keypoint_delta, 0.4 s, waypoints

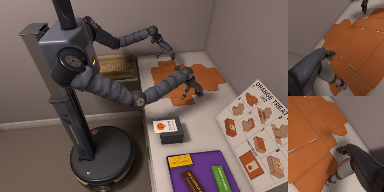R 268 763 839, -13 99 -6, 87 14 47, 96, tips 15 -12 123, 21 106 124, 4 106 125, -13 107 122, -28 104 102. L 138 697 1196, -4 100 1, -98 -4 20, 96, tips 15 12 123, 21 -106 124, 4 -106 125, -13 -107 122, -28 -104 102. Base. Camera 1602, -2 67 74, 100 3 0

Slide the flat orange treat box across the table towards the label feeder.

R500502501501499499501499499t500500500i500500500r500500500l500500500 L563530577484489503482507503 B500500500
